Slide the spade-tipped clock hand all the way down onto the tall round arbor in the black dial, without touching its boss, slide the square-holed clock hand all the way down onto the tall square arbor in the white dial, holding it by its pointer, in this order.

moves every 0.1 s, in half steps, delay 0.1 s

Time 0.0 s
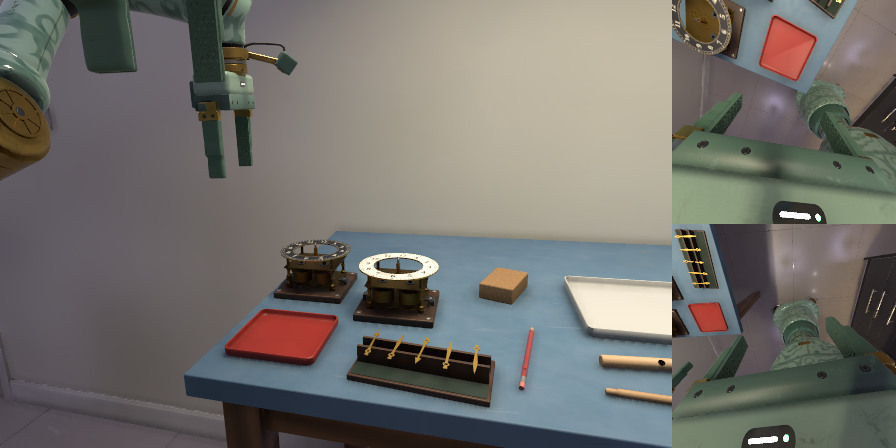C515 R479491320500600500489500401110e451450255 L466519413501600500488500401110e399449439

hold
L500500500500498500500
L503500505496492499500e498510509
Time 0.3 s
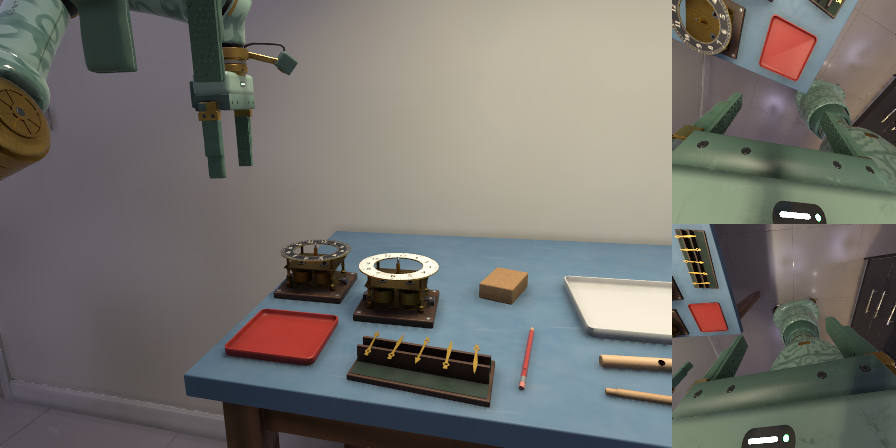C515 R479491320500600500489500401110e451450255 L466519413501600500488500401110e399449439

L509502513491482496500e492528522
R498498500 L515506522485470495500e491548535
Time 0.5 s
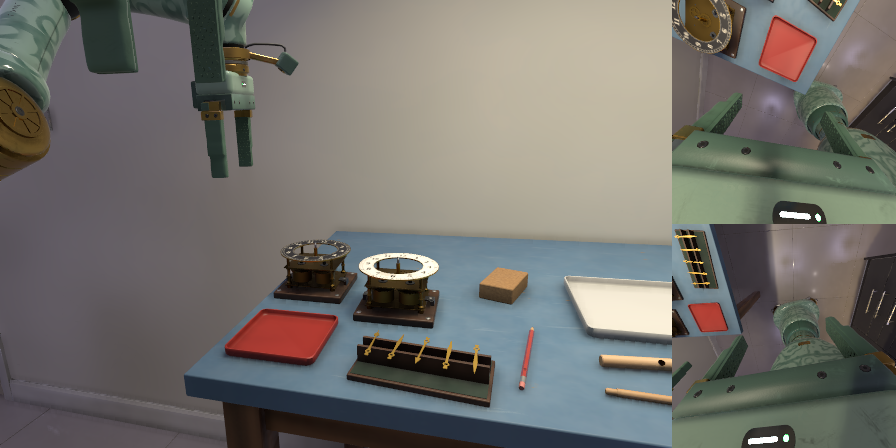C515 R479491319500600500488500401110e451450255 L467519413501600498492498400110e399450439

L520510527477458496500e493564544
L526518529471450498500e498582549
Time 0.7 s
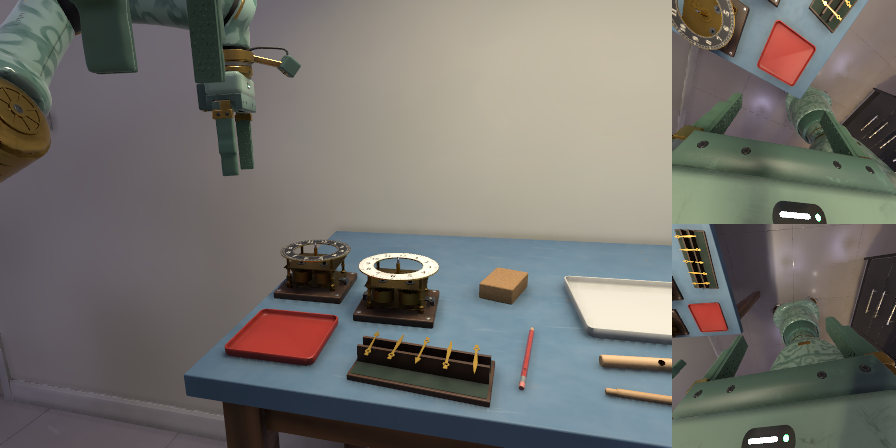C515 R479491320500600500489500401110e451450255 L469519416504600492504492400110e398454443

L534530528468444502500e510598551
L543542520465442509500e528610547
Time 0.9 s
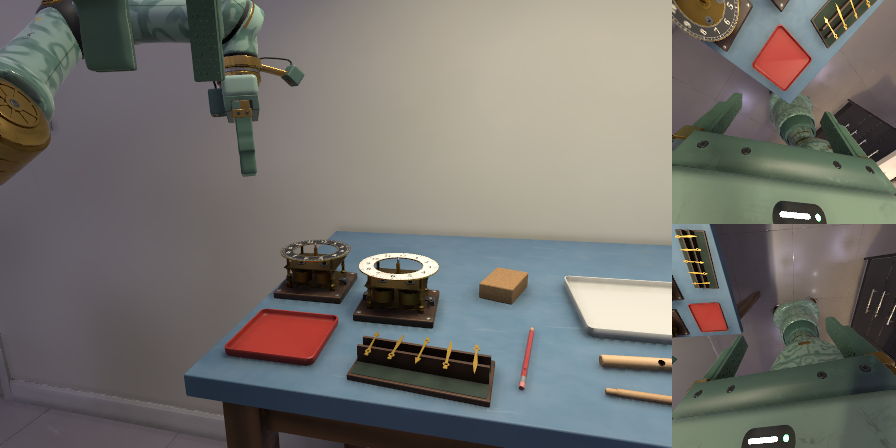C515 R479491320500600500489500401110e451450255 L473523420508597478529477407110e399468451

L552552506464442515500e547614540
L561558490468446523500e567614529
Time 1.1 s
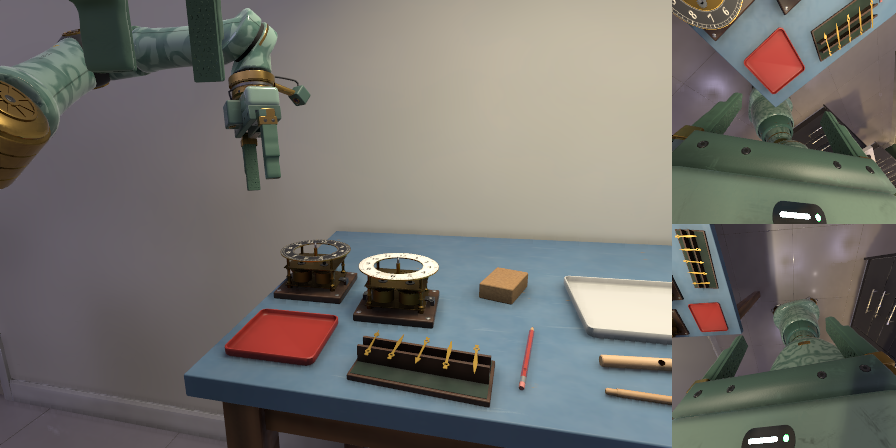C515 R479491320500600500489500401110e451450255 L478528421508594467549467419110e403480455

L570558472471450528500e587606515
L574554454478456533500e602588498
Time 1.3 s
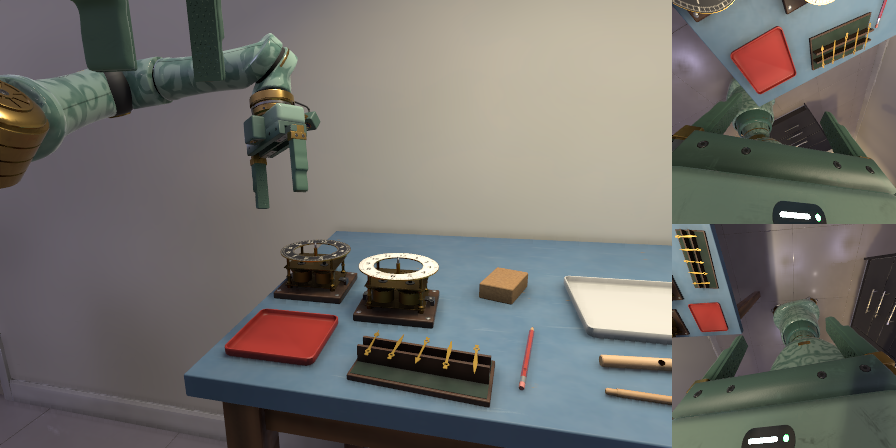C515 R479491320500600500488500401110e451449255 L485534418506590457566464434110e412492457

Re500502500 L578546440489464535500e613570483
L576536432498468533500e616550470
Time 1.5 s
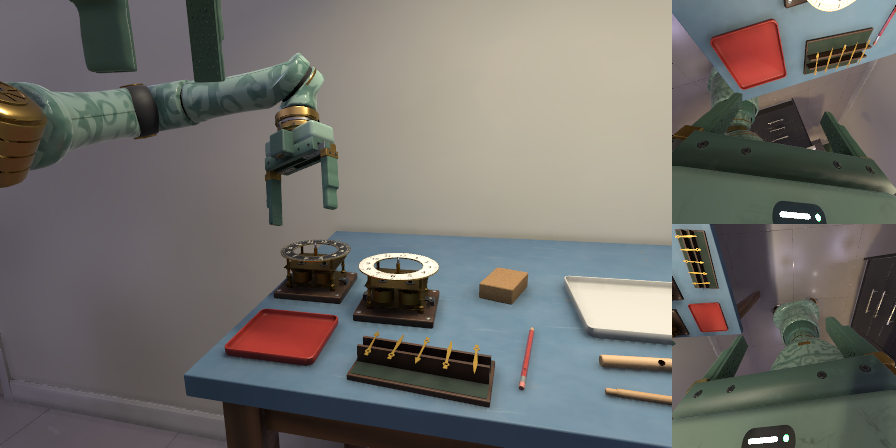C515 R479491320500600500488500401110e451450255 L492538414502588453576469443110e417496457

L573518428508472529500e611522461
L564510434513476526500e603506455
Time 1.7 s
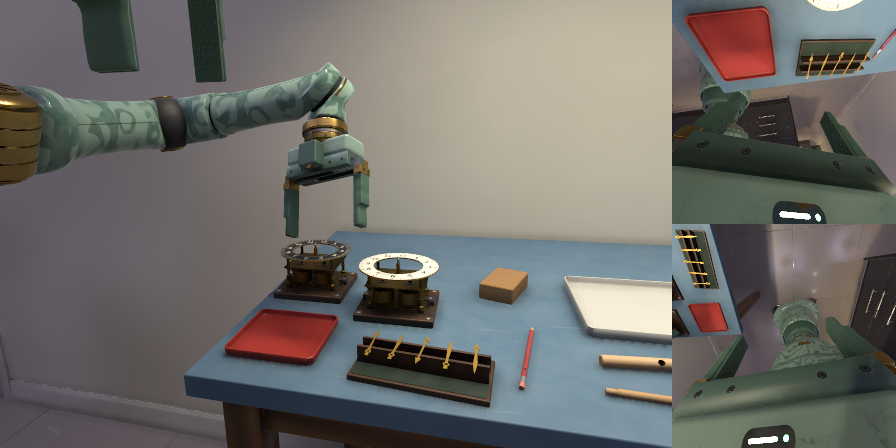C515 R479491320500600500489500401110e451450255 L502542405494589454587482454110e436503452

L558498441518480519500e589492454
L547494452519482514500e571484457
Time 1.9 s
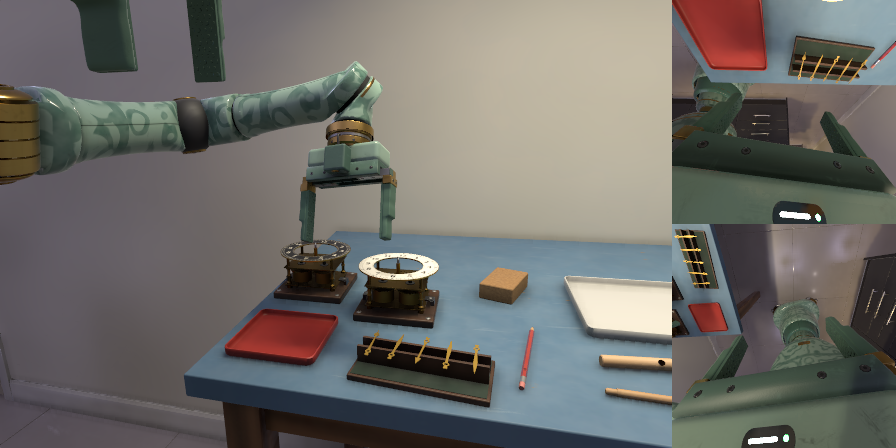C515 R479491320500600500489500401110e451450255 L507542400491590457590489458110e441503449

L538490464516484509500e556480462
L525490474513488505500e537482472
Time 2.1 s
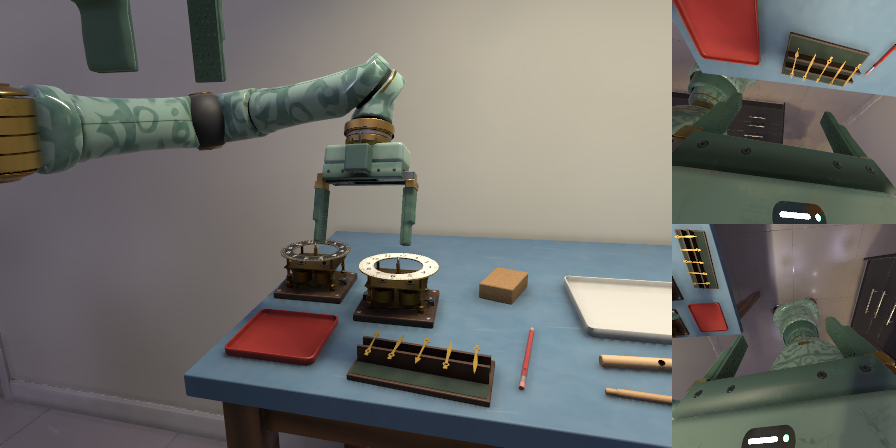C515 R479491320500600500489500401110e451450255 L512541394489593464594498465110e452500443

L513492485509494502500
L505496495
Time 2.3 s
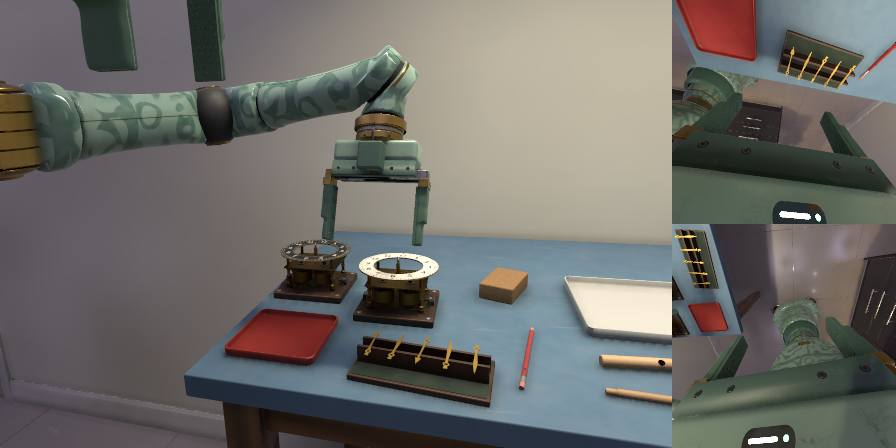C515 R479491320500600500488500401110e451449255 L514540393488594467594500467110e454499441

hold
hold
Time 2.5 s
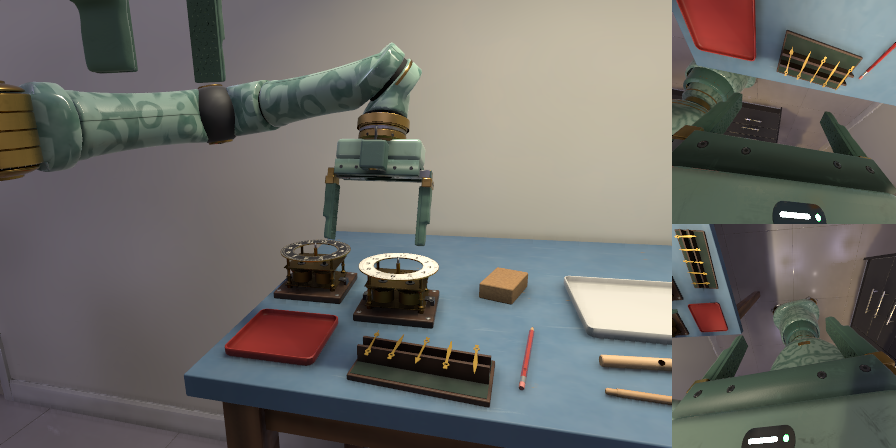C515 R479491320500600500489500401110e451450255 L514540393488594467595501468110e455498440

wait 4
L498498498
hold
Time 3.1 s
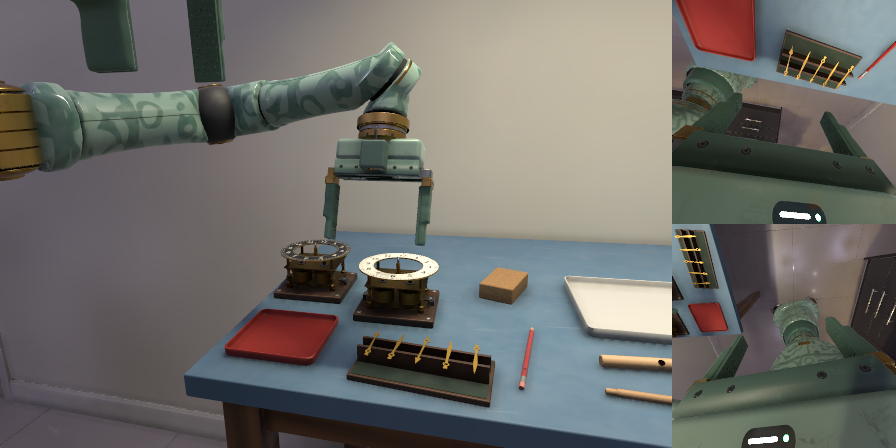C515 R479491320500600500488500401110e451450255 L514540393488594467595500467110e455498440

L498498500
hold
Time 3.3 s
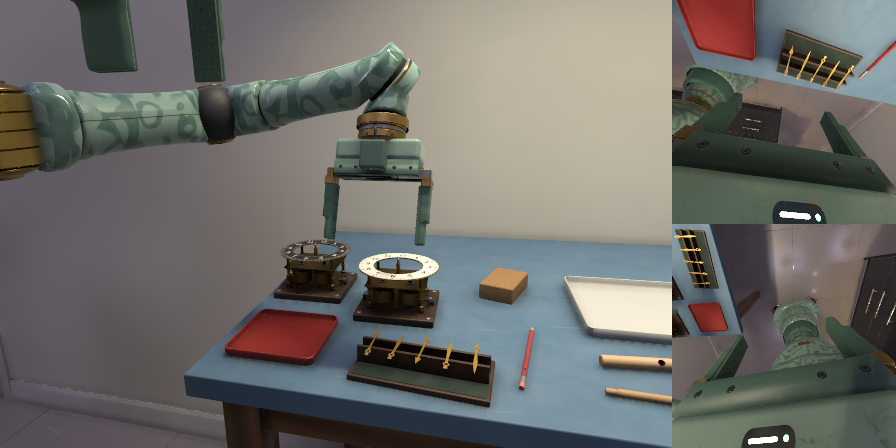C515 R479491320500600500488500401110e451450255 L514540393488594467595500467110e455498440

L498500500500500500490
L498504500
L498510500502498498465
